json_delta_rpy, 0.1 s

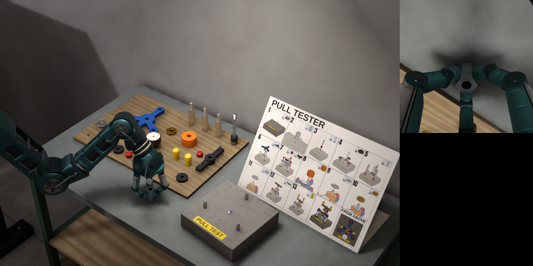R 340 -366 31, 1 0 -100, -8 100 0, 18, tips 0 -17 152, 15 9 151, -15 9 151. Base. Camera -759 -1131 1271, 70 38 -61, 47 -88 -1

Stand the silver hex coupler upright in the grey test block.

{"arm": {"position": {"x": 0.0, "y": 0.0, "z": 4.2}, "grip": 0.02}}
